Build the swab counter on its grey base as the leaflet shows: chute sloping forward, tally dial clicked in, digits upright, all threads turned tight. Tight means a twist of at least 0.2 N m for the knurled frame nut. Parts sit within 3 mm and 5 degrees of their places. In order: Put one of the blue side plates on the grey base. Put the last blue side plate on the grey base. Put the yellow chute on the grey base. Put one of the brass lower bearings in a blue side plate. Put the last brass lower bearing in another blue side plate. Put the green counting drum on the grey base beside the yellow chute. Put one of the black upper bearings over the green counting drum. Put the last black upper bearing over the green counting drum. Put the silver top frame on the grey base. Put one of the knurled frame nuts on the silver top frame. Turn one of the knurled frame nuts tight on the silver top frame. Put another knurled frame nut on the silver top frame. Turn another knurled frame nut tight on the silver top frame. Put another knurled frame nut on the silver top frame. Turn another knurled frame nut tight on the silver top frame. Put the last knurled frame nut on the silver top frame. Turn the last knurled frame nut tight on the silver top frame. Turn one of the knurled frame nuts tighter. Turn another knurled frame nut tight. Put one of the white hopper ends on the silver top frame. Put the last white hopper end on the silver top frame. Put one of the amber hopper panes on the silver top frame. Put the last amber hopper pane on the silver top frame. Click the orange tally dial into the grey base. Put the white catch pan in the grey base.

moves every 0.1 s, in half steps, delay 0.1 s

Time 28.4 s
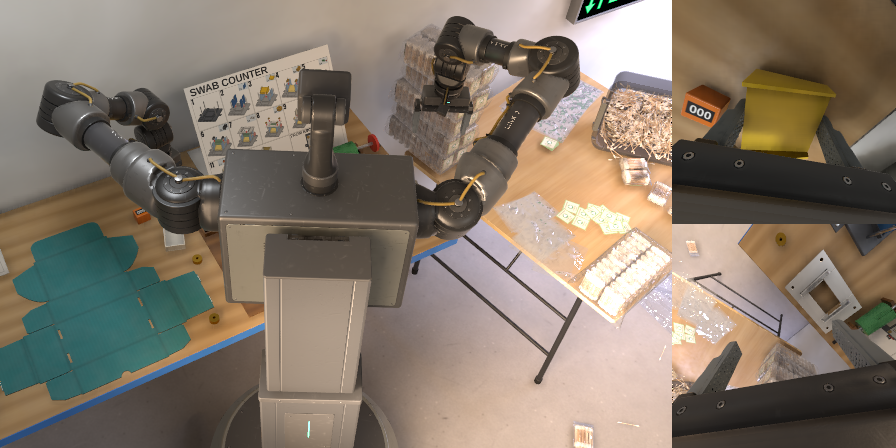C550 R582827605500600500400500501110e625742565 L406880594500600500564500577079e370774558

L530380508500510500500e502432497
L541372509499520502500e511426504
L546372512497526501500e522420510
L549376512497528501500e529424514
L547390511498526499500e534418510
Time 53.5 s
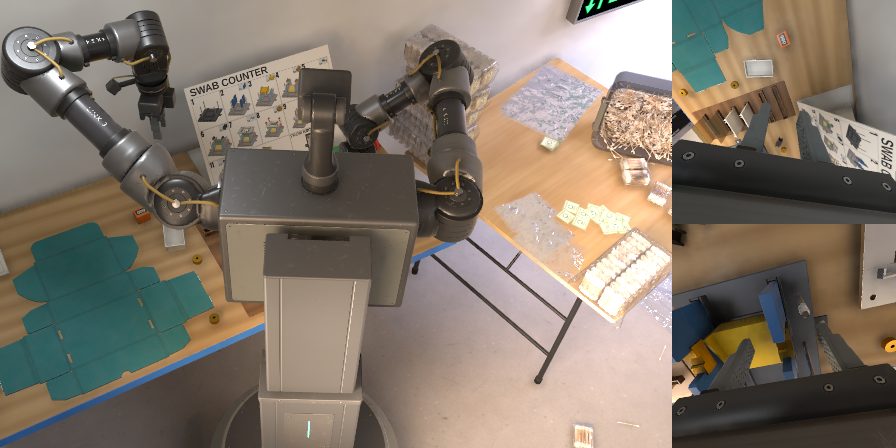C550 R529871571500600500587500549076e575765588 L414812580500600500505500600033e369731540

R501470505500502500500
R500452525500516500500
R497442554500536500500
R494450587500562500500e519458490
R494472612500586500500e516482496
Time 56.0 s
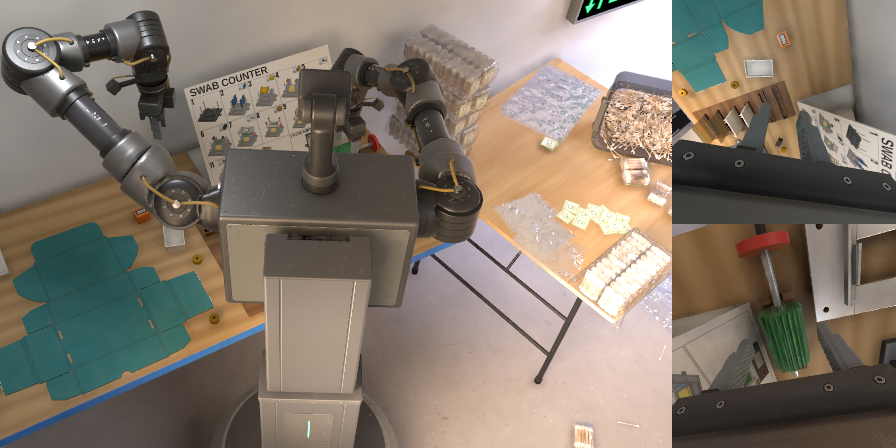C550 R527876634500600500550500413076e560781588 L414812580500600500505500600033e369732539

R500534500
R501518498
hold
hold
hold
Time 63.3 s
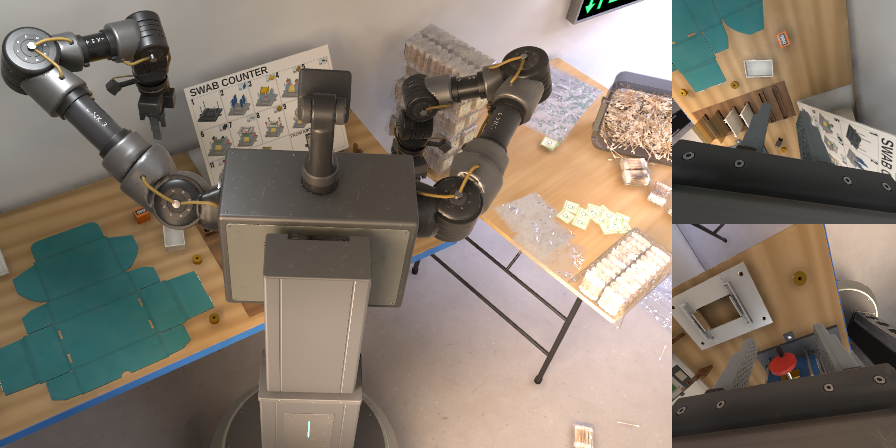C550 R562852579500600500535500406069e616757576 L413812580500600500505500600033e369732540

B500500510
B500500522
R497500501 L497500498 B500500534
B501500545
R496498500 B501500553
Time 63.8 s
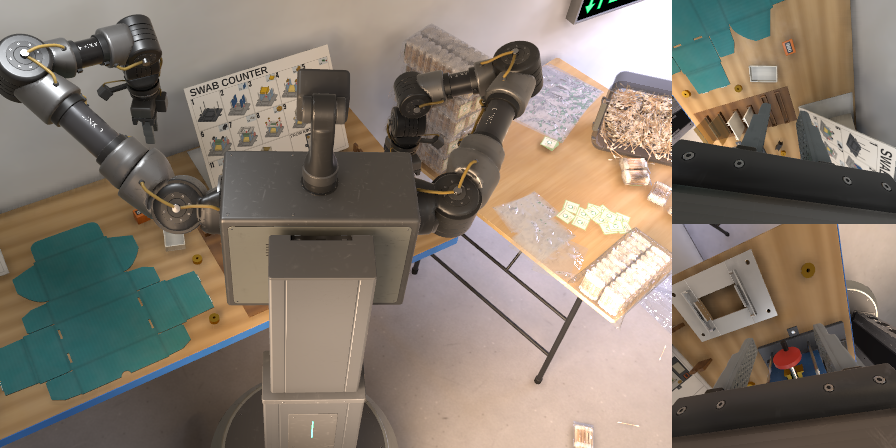C550 R554852583500600500541500409069e607758585 L406812573500600500497500600033e364732527

L498500499500498500500 B501500563
B500500569
R498500499 L499500497 B501500574
B501500578
B501500581
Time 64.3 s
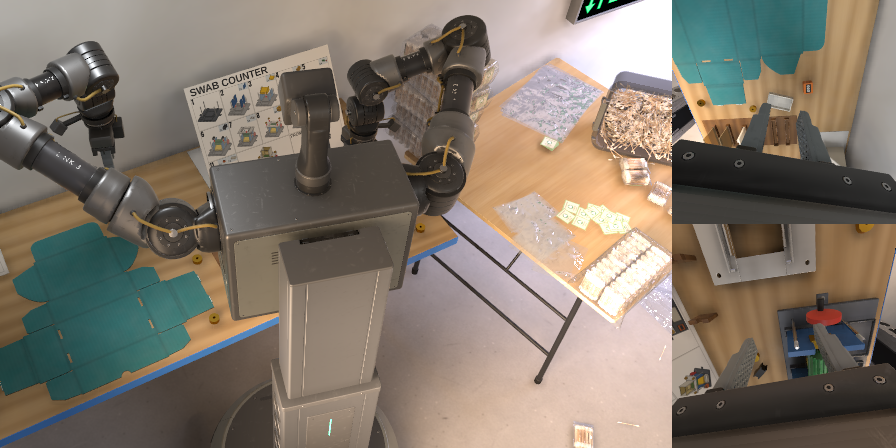C550 R527852591500600500562500422069e575758608 L386812545500600500472500596033e356732488

B501500581
B502500579
L501498498 B502500574
B501500570
B501500563
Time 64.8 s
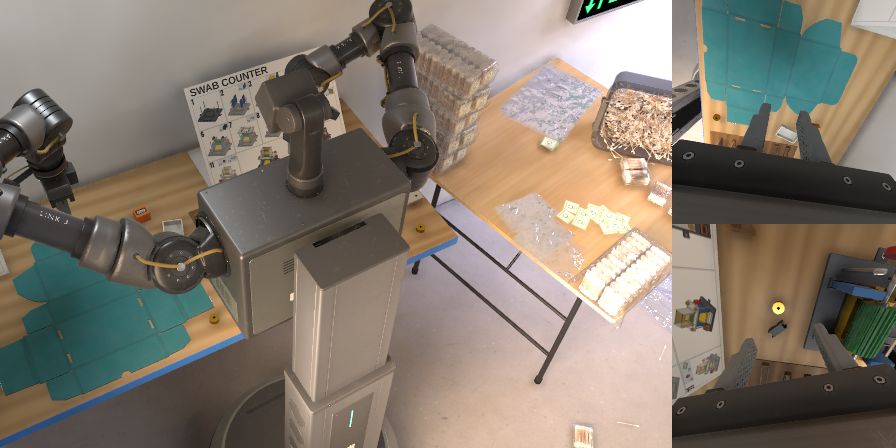C550 R493852592500600500582500443069e535758622 L371812508500600500446500584033e358732446

B501499555
L502500501 B501499546
R503500502 B501499535
B501499524
L501498503 B501499512
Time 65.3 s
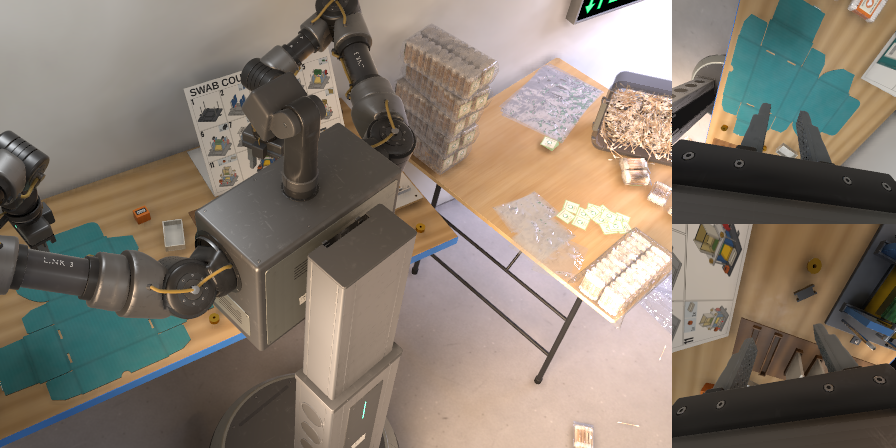C550 R473852588500600500591500458069e513758625 L368812484500600500432500573033e365732423

L501498505
R502500501
hold
hold
hold
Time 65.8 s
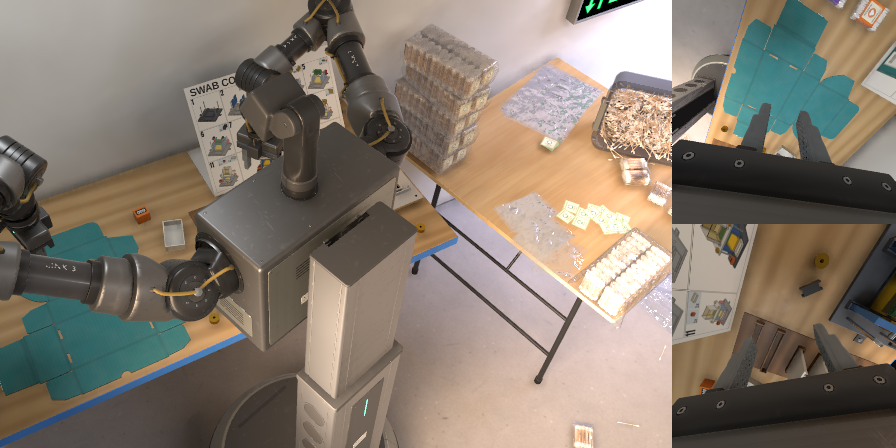C550 R472852588500600500591500459069e512758625 L367812483500600500431500572033e365731423

R504488525502504501480 B500500500
R511474554501508503500
R519456589501514505500
R526446609502520508500
R534442618502524508500e610474505
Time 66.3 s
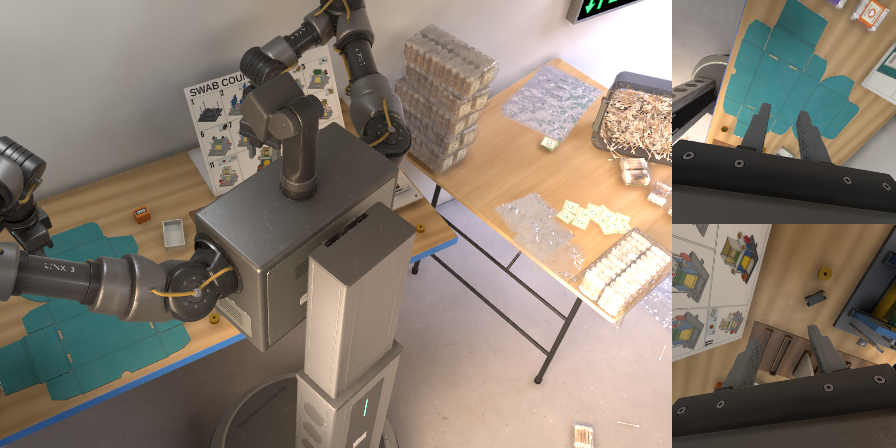C550 R474846601498600501589503454049e527754628 L367812483500600500431500572033e365732423

R540440619502526508500e604462495
R548438615504526509500e601464488
R558436609504526509500e606478487
R576438596503530511500e611494483
R587438589502532513500
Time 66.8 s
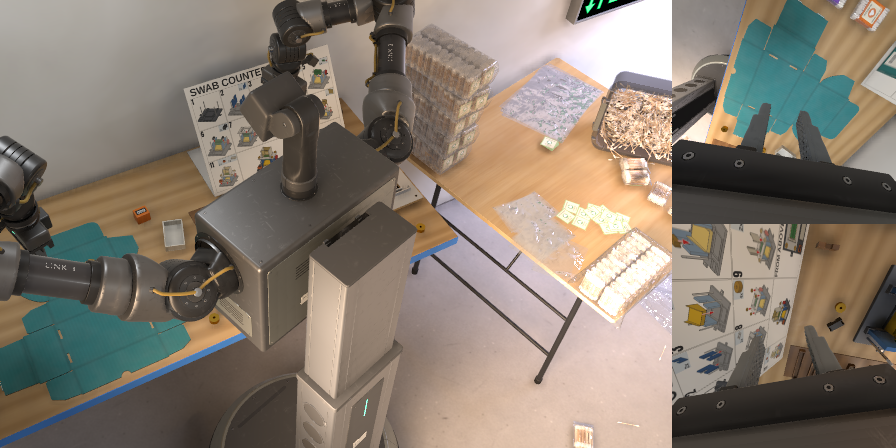C550 R485831629490599504576510435049e554748625 L367812483500600500431500572033e365732423

R581440592502532513500e596502476
R569442601500530512500e566492478
R558448613501530510500e542490483
R555458618500530512500e524498491
R557476622500530512500e510506499
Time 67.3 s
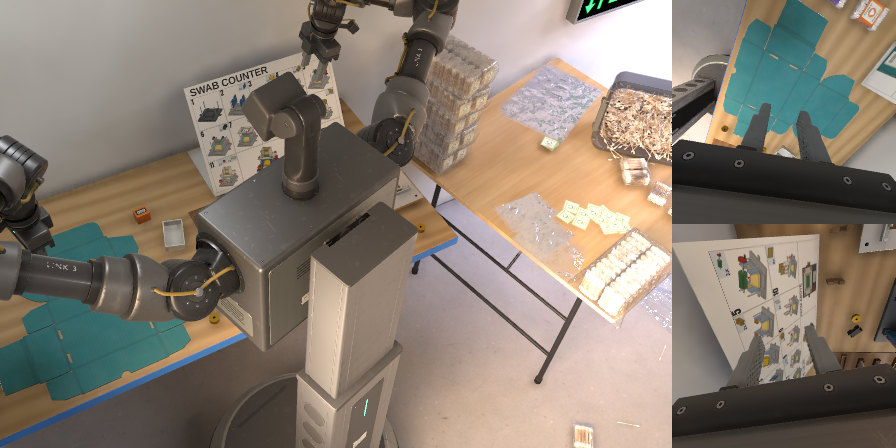C550 R503817654481598508554517418049e571748621 L368812483500600500431500572033e365732423

R558494620499528511500e501510503
R552518603500524509500
R540538583501520507500
R523576552
R513608533502504501500
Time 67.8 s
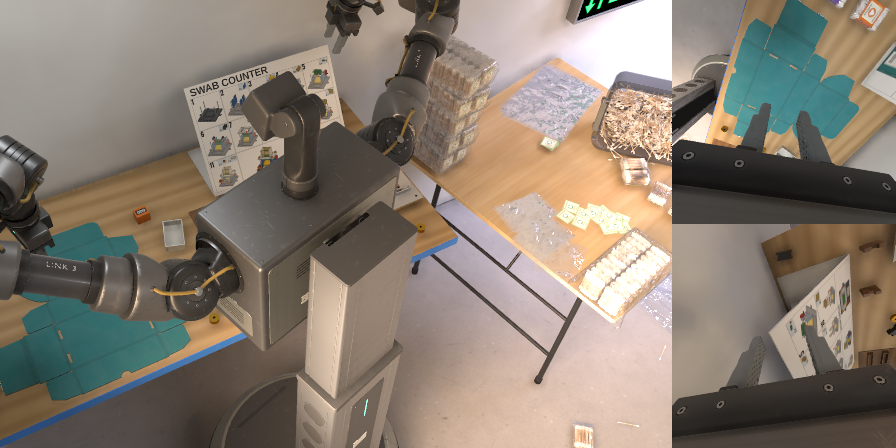C550 R516820679474596511535520408049e570753623 L368812483500600500431500572033e365731423

R509630521e499568513
R507638520
R508642518
R506640517
R505630515
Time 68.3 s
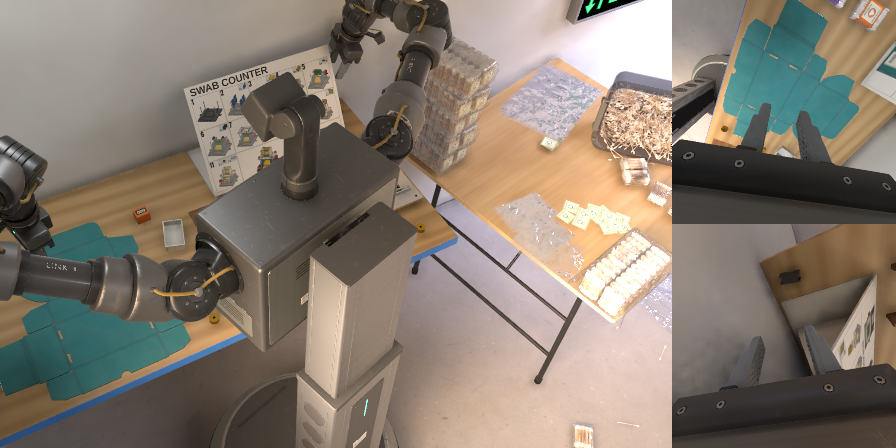C550 R518852684475596511534520408049e567769626 L368812483500600500431500572033e365732423

R505618512
R502592508
R501566503
R496536500
hold
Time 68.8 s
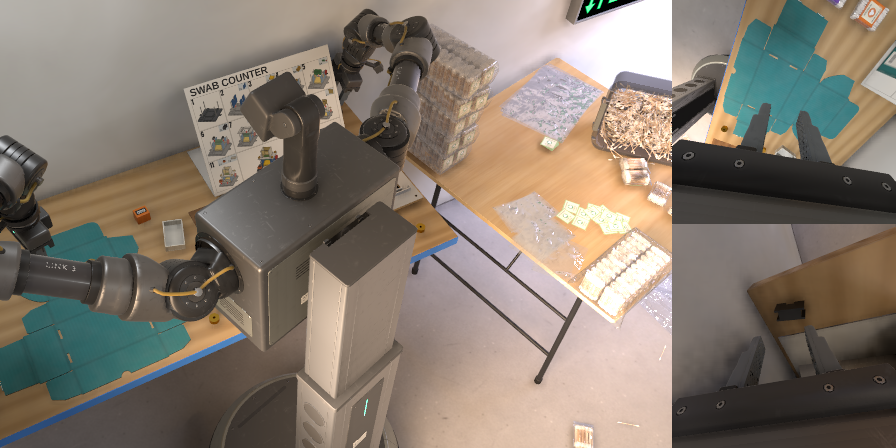C550 R520875687475596511534520408049e561779628 L368812483500600500431500572033e365732423

hold
hold
hold
R513520498500502500500
R521536496
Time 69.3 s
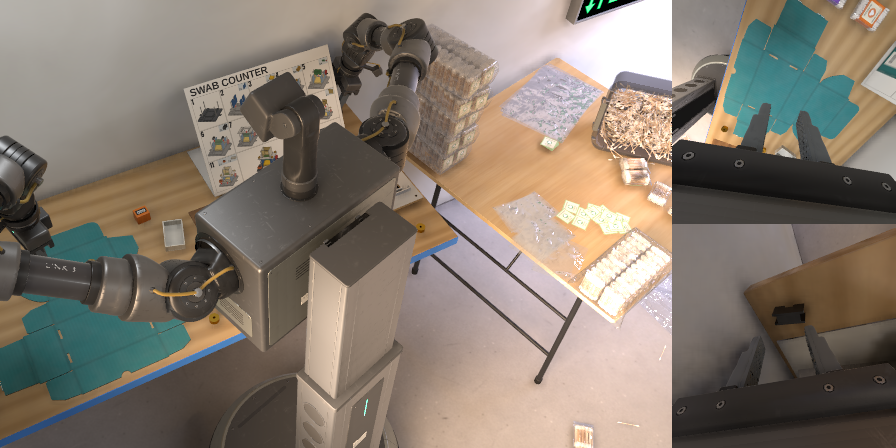C550 R519876687474596512534520408049e561780628 L367812483500600500431500572033e365732423

R517542498
R503536502
R497522501
hold
hold
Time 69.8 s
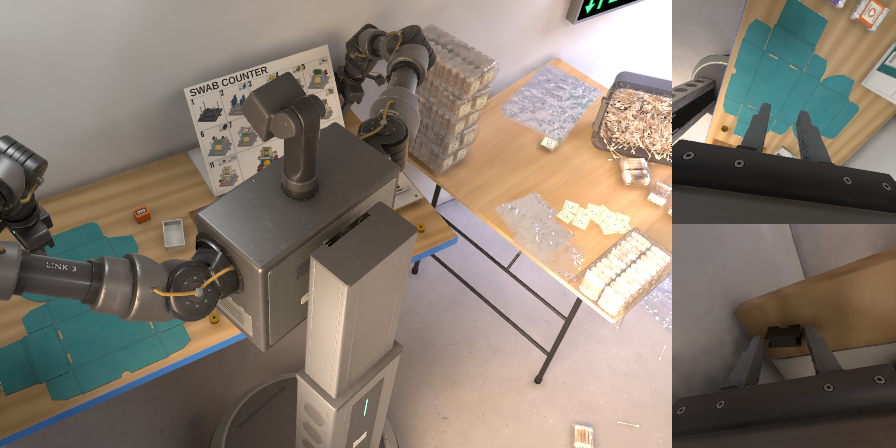C550 R522884687475596512534520408049e560784628 L367812483500600500431500572033e365732423

R500498500
hold
R499500502500500500460
R500500500500500500460
R500500500500500500460
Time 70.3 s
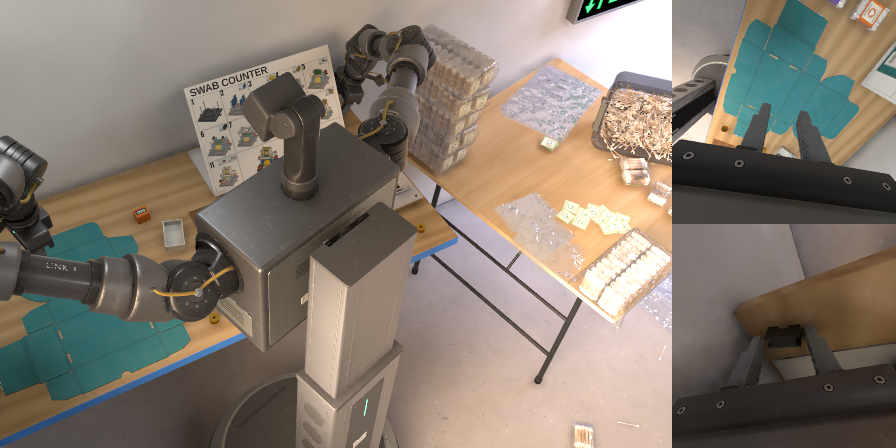C550 R522884687475596512533520408049e560784628 L368812483500600500431500572033e365732423

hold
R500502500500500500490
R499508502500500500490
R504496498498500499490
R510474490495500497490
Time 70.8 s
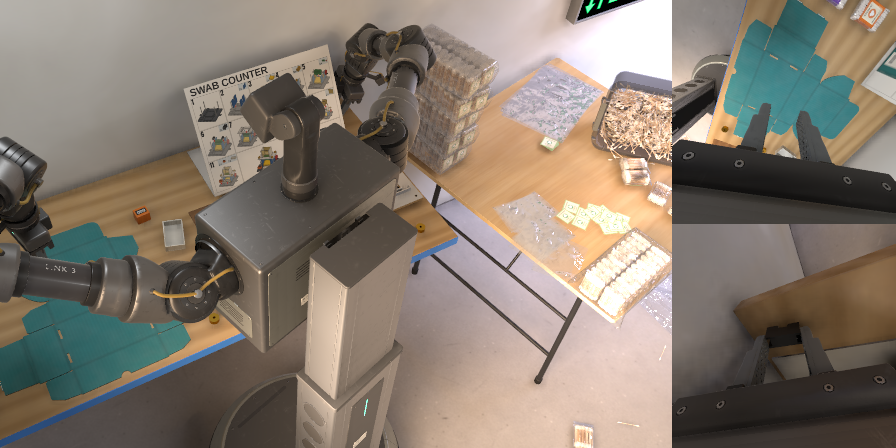C550 R522883686475596511533520408039e561784628 L368812483500600500431500572033e365732423

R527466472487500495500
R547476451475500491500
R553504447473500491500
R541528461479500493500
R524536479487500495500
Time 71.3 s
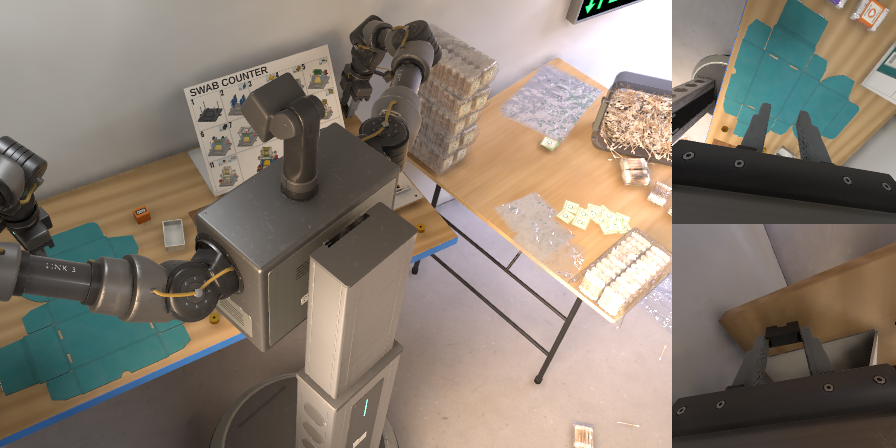C550 R531880678480598497534504406040e563781627 L368812483500600500431500572033e365732423

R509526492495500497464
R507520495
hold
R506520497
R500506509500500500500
